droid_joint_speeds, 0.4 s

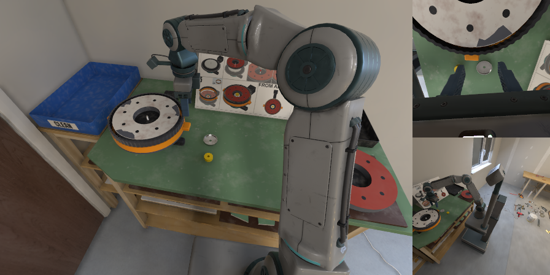R joints -4 28 43 85 -19 74 -46, 497 294 173, 0 0 -100, 100 9 0, 54. Torso joints 433. Base. Head 8 48. Camera 1 161 592, 66 9 -75, 14 -99 0

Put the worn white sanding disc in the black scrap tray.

[-0.52, 0.34, 0.00, -0.54, -0.19, 0.25, 0.36, 0.51, -0.003, 0.000, 0.000, 0.000, 0.00, 0.00]
